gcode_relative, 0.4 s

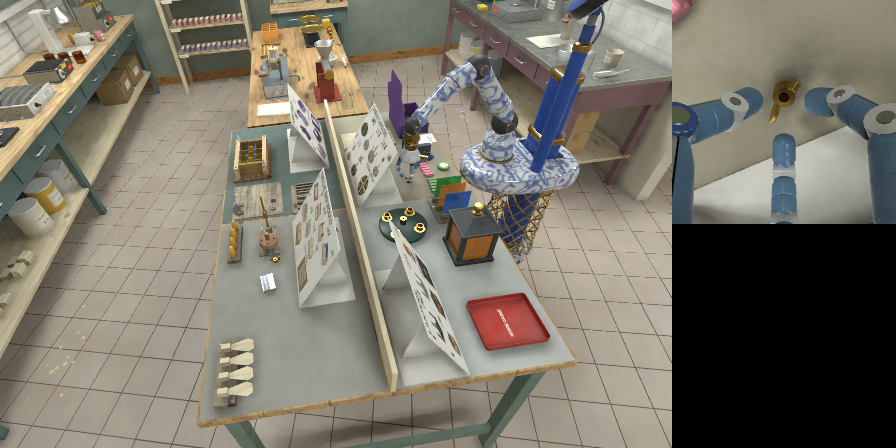R 515 97 38, 0 0 -100, 87 49 0, 34, tips 0 -25 147, 21 13 147, -22 13 147. Base. Camera 961 1433 1095, -6 -72 -70, -99 13 -6

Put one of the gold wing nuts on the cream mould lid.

G91 G1 X-1.4 Y0.7 Z-19.9 A0.0 B0.0 C-0.5 S17.1
M100 (thumb) 0.0 7.7 0.0
M100 (index) -7.3 -3.7 -0.9
M100 (middle) 6.0 -3.3 0.1
